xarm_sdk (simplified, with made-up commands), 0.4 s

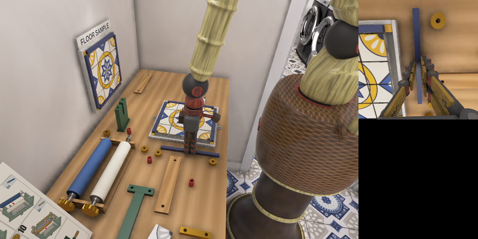R 436 196 26, 0 -1 -100, -19 98 0, 12. Base. Camera 283 793 646, 25 -75 -62, -94 -34 3
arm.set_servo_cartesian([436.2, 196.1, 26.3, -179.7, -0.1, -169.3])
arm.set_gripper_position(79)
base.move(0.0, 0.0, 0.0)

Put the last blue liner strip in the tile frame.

arm.set_servo_cartesian([439.2, 193.6, 44.6, -179.7, -0.1, -169.3])
arm.set_gripper_position(41)
